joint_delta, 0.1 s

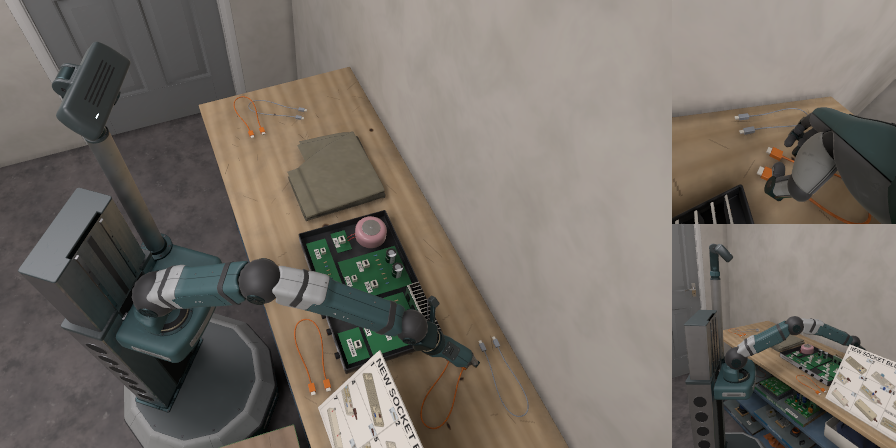R joints -7 53 59 27 31, 824 118 50, 10 32 -94, 95 -30 0, 17, tips 17 24 106, 17 69 107, 6 44 75. Torso joints 486. Base. Camera 674 -448 1410, -16 53 -83, 96 30 0

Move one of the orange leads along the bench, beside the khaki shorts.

R504557417518516501t500500500i500501499m500500500
